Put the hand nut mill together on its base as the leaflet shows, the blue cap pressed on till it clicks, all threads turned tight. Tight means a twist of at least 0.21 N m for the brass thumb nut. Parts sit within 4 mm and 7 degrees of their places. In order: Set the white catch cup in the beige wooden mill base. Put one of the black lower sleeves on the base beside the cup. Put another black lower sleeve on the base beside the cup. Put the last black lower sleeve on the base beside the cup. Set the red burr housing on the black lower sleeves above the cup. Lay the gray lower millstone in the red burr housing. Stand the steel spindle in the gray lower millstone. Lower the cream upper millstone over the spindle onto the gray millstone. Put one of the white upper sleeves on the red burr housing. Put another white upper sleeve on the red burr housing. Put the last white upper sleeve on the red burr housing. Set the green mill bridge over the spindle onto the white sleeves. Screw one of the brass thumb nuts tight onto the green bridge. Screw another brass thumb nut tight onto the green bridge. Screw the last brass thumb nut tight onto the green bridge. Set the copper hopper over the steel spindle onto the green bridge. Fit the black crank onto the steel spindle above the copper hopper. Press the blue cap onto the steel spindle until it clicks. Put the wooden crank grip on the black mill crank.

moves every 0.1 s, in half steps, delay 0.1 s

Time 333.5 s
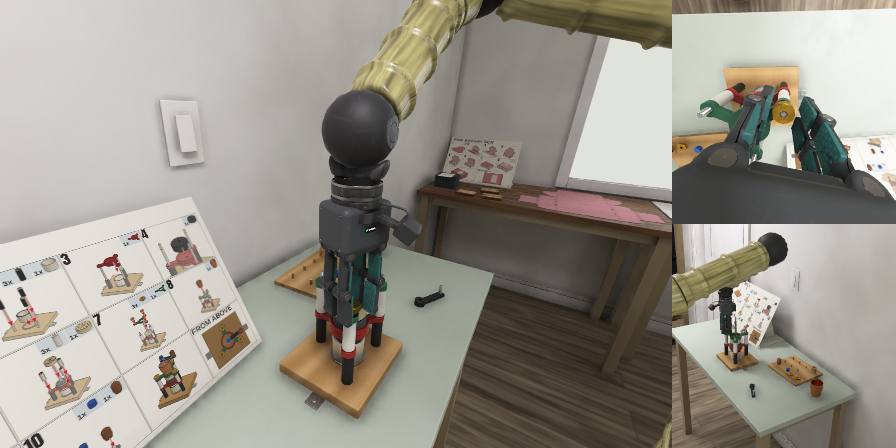C520 R509559345501600500429500429035e567438428

R500500498498396500500e501520512
R502500500500396500500
R502500500500400500500e504520516
R500498498500410500500
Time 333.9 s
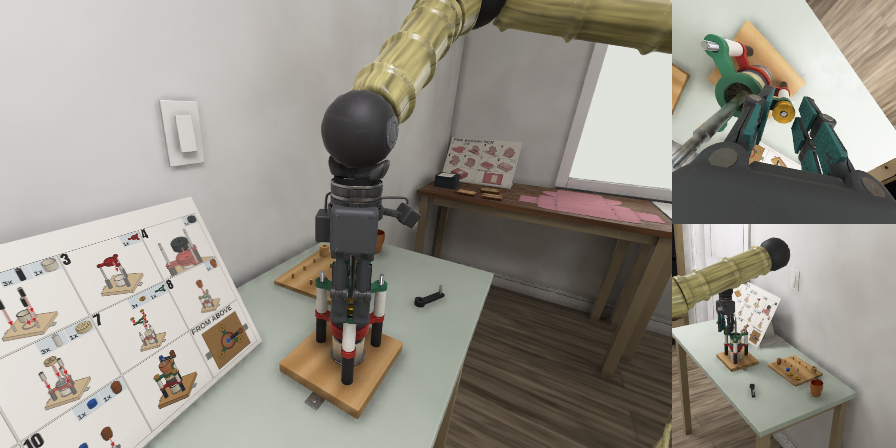C520 R509560345500600500501500400035e567442431

R500500500500432500485
R500500498500488500500e500504502
R502500498500546500500
R500500500500582500500e499488494
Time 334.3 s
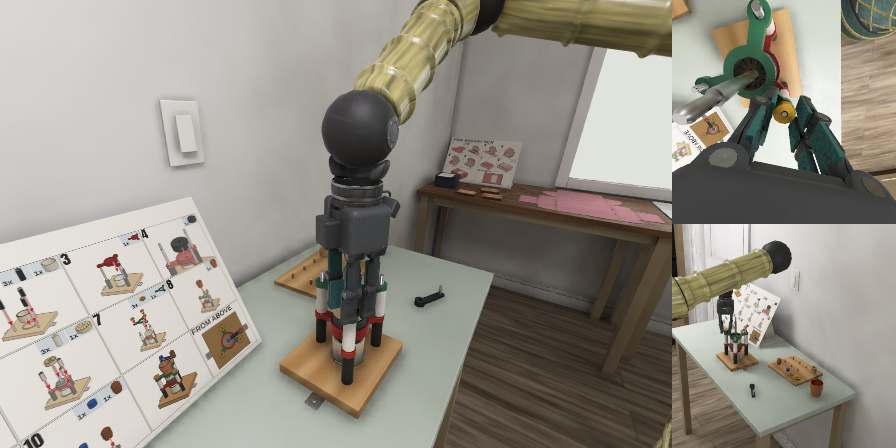C520 R509560345501600500543500410025e567444432

R500500500500598500500
R500500500500604500500e499484490
R500500498500598500500
R500500498500574500500e499488492
